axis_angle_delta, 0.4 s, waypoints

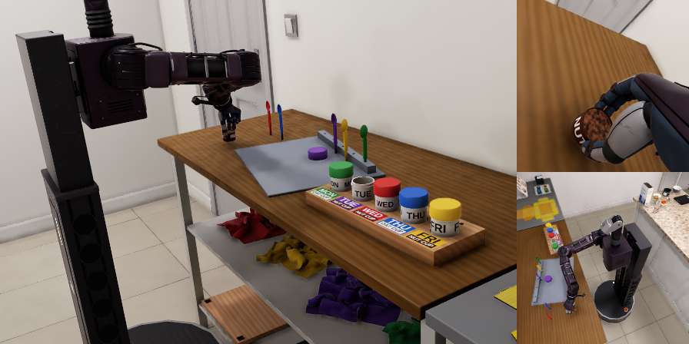R 452 174 50, 0 1 -100, 72 69 0, 38, tips 13 14 104, 20 64 105, 6 64 105, -8 33 49, -18 33 44. Base. Camera -276 -1503 549, 42 84 -34, 88 -47 -9

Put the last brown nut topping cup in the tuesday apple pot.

position: 0.1 -5.4 7.6; rotation: -0.06 0.01 -1.00 2.8; gripper: 2.3; thumb: 0.1 1.1 -0.2; index: -0.1 -0.6 -0.1; middle: 0.0 -0.6 -0.2; ring: -0.1 0.1 -0.1; little: 0.0 0.1 -0.1
base: 0.0 0.0 0.0
